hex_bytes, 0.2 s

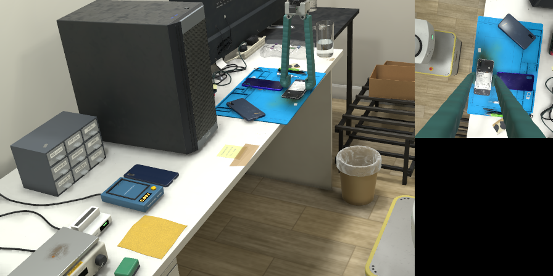R 249 890 1978, -4 100 -7, -89 0 46, 68. Camera 922, -5 48 87, 99 11 0

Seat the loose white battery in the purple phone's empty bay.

8098017CA800800800A48
